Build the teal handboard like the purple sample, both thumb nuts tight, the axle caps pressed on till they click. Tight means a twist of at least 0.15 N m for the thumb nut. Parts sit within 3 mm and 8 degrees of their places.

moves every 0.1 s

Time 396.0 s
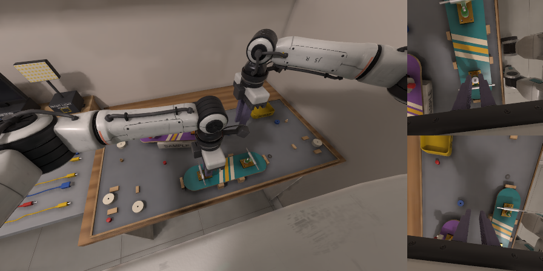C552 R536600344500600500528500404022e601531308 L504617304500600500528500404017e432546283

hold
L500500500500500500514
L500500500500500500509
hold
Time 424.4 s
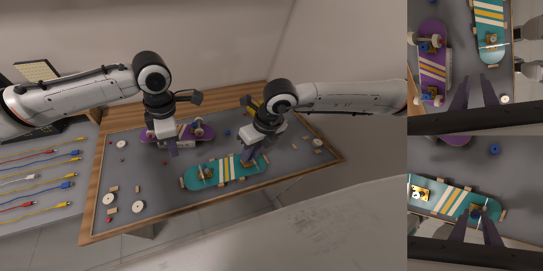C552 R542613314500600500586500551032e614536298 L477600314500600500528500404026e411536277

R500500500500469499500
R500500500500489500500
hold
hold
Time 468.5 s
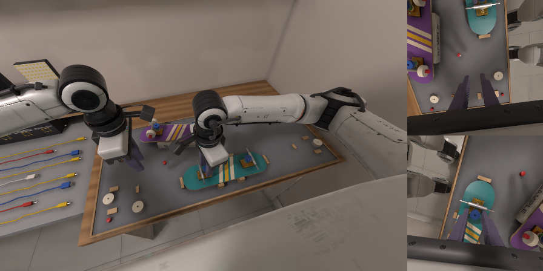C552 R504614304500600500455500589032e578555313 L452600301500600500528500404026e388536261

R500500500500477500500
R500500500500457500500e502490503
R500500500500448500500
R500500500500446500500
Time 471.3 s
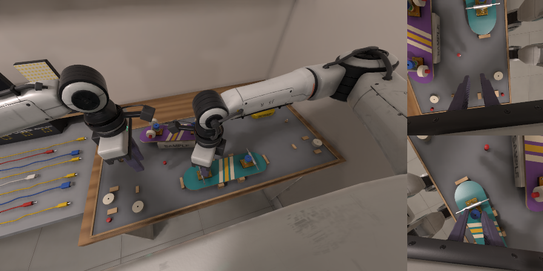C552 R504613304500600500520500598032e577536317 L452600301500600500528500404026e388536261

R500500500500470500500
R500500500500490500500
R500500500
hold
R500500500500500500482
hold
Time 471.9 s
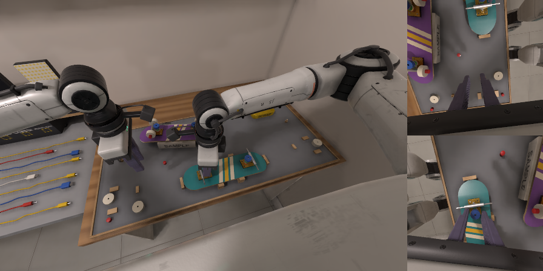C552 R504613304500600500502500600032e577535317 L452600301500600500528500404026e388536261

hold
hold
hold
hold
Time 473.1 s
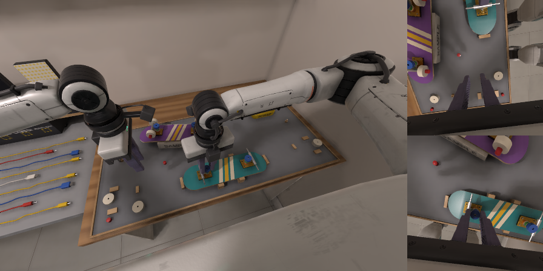C552 R504613304500600501593500537023e577538317 L452600301500600500528500404026e388536261

R500500500499554500500
R500500500500555500500
R500500500500555500500
R500500500500554500500
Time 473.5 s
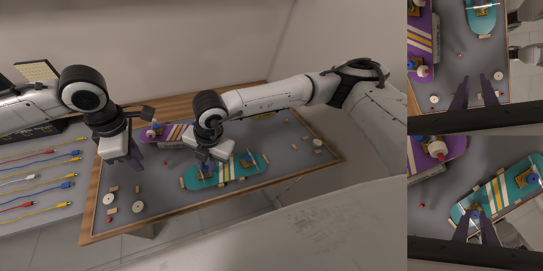C552 R504613304500600500585500447023e578540317 L452600301500600500528500404026e388536261

R500500500500554500500
R500500500500554500500
R500500500500554500500e501502500
R500500500500554500500
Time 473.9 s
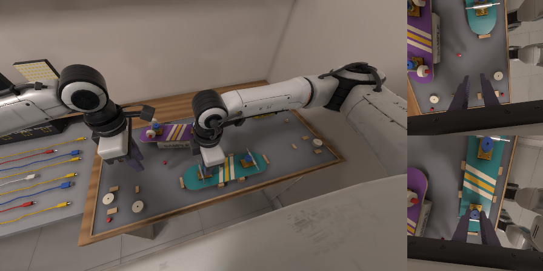C552 R504613304500600500518500402023e578542317 L452600301500600500528500404026e388536261

R500500500500554500500
R500500500500554500500
R500500499500554500500
R500500499500554500500
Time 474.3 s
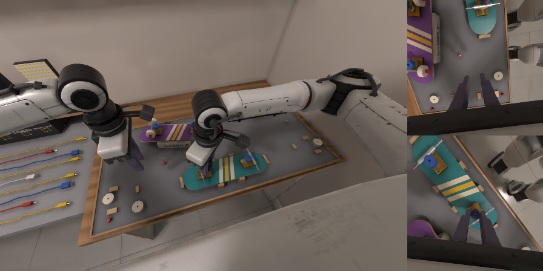C552 R504613304500600500440500420023e578545316 L452599301500600500528500404026e388536261

R500500500500554501500
R500500500500554501500
R500500500500554500500
R500500500500554500500
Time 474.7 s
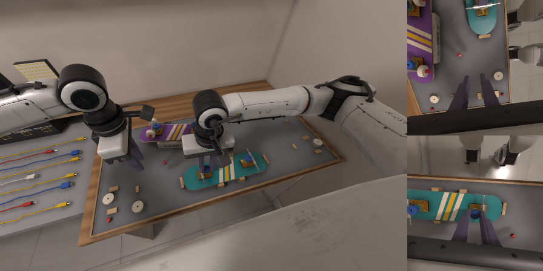C552 R504613304500600500402500480023e578549315 L452599301500600500528500404026e388536261

R500500500500554500500e500506498
R500500500499554500500
R500501500499554500500
R500500500500554500500
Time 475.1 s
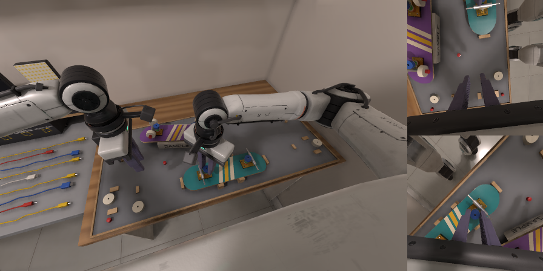C552 R504614304500600500419500559023e578553314 L452600301500600500528500404026e388536261

R500500500500550500500
R500500500500531500500
R500500500500511500500
hold
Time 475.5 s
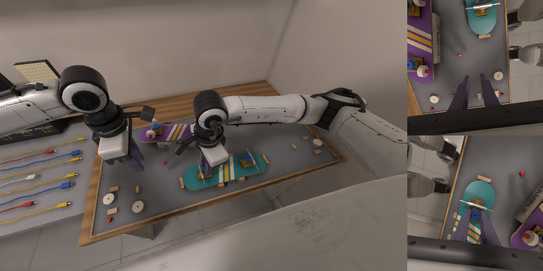C552 R504614304500600500456500590023e578555313 L452600301500600500528500404026e388536261

hold
R500500500500500500515
R500500500500500500508
hold
hold
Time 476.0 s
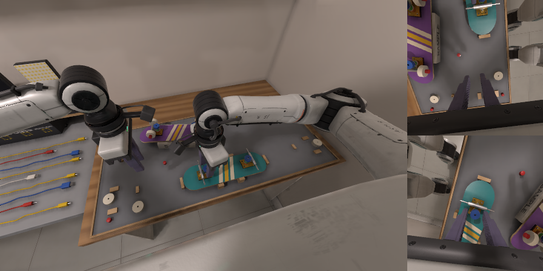C552 R504614304500600500456500590038e578555313 L452600301500600500528500404026e388536261

hold
hold
R500500500500496500500e500495502
R500500500500477500500
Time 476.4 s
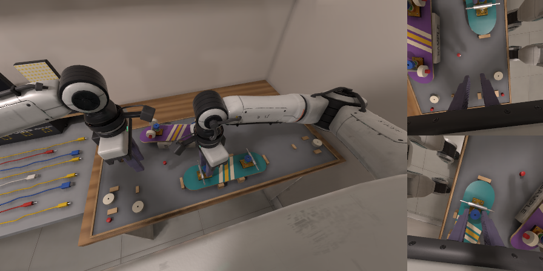C552 R504614304500600500456500590031e578554314 L452600301500600500528500404026e388536261

R500500499500456500500
R500500500500447500500
R500500500500446500500
R500500500500446500500
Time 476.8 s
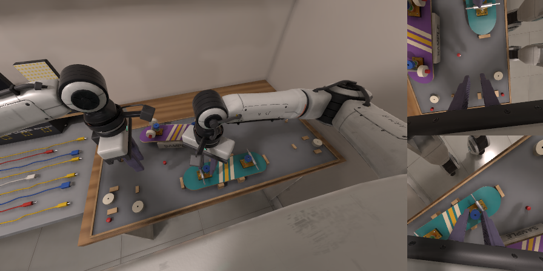C552 R504613304500600500406500535031e578551315 L452600301500600500528500404026e388536261

R500500500500446500500
R500500500500446500500
R500500500501446500500
R500500500500446500500e501491502
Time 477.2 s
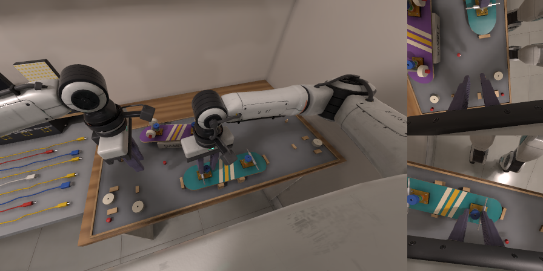C552 R504614304500600500411500454031e578548315 L452600301500600500528500404026e388536261

R500499500500446500500
R500500500500446500500
R500500500500446500500
R500500500500446500500
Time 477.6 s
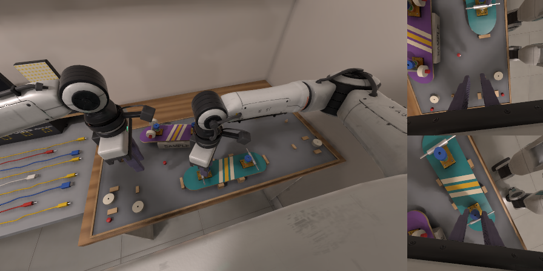C552 R504614304500600500474501404031e578545316 L452600301500600500528500404026e388536261

R500500500500446500500
R500500500500446500500
R500500500500446500500e500490502
R500500500499446500500
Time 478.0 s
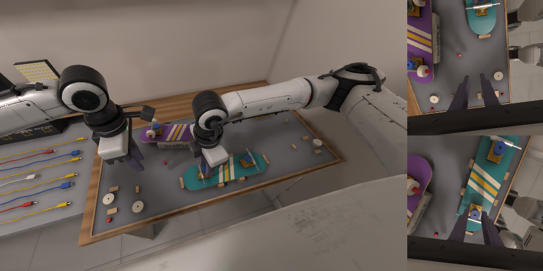C552 R504614304500600501553501415031e578541317 L452600301500600500528500404026e388536261

R500499500499446500500
R500500500500447500500
R501500500500446500500
R500500500500446500500
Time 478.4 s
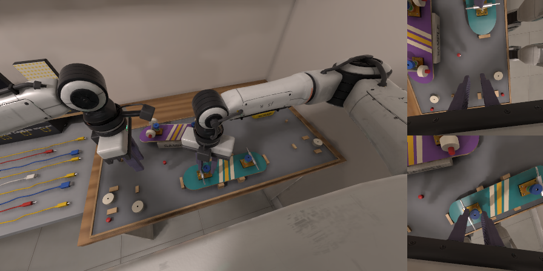C552 R504613304500600500598500482031e578539317 L452599301500600500528500404026e388536261

R500500500500446500500
R500500500500446500500
R500500500500446500500e499491501
R500500500501446500500
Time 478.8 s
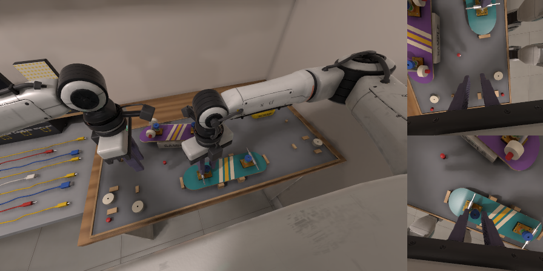C552 R504613304500600500580500560031e577537317 L452600301500600500528500404026e388536261

R499500500501446500500
R500500500500446500500
R500500500500450500500
R500500500500469500500
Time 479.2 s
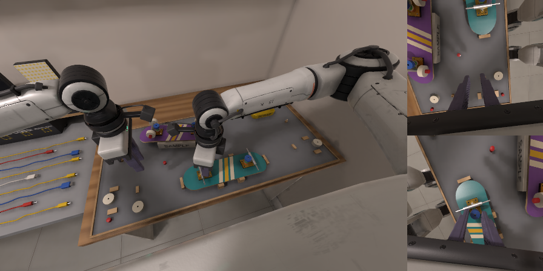C552 R504614304500600500520500598031e577535317 L452600301500600500528500404026e389536261

hold
R500500500500499500500
hold
R500500500500500500483
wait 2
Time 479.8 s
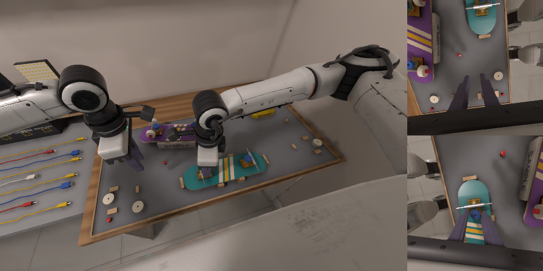C552 R504614304500600500502500600031e577535318 L452600301500600500528500404026e388536261

hold
hold
hold
R500500500500504500500
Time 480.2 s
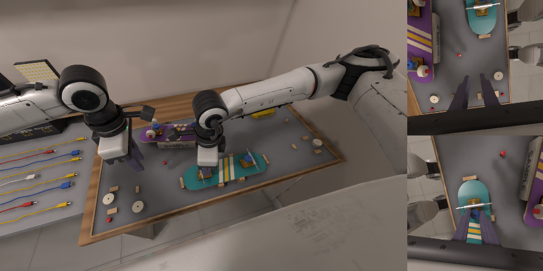C552 R504614304500600500503500600023e577535318 L452600301500600500528500404026e388536261

R500500500500523500500
R500500500500544500500
R500500500500553500500
R500500500500554500500
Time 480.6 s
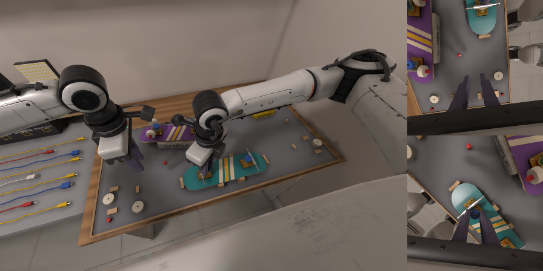C552 R504614304500600500563500577023e577537317 L452600301500600500528500404026e388536261

R500500500500554500500e500501500
R500500500500554500500
R500500500500554500500
R500500500500554500500
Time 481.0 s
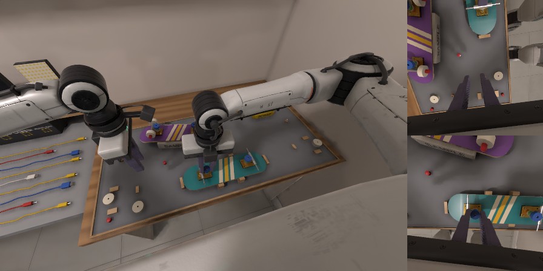C552 R504614304500600500600500506023e577538317 L452600301500600500528500404026e388536261

R500500500500555500500
R500500500500555500500
R500500500500554500500
R500500500500554500500
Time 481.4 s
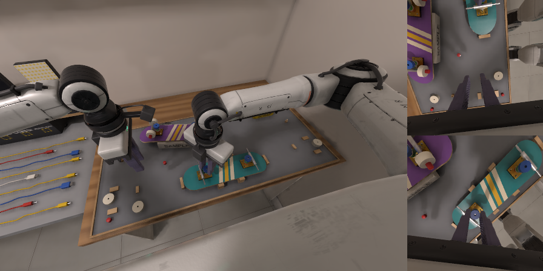C552 R504614304500600500571500430023e577541317 L452600301500600500528500404026e388536261

R500500500500554501500
R500500500500554501500e502503499
R500500500499555500500
R500500500499555500500
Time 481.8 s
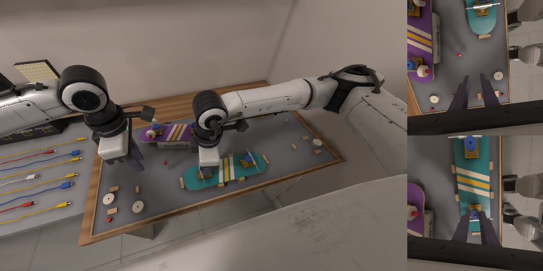C552 R504614304500600500496500400023e578543316 L452600301500600500528500404026e388536261

R501500500500554500500
R500500500500554500500
R500500500500554500500
R500500500500554500500
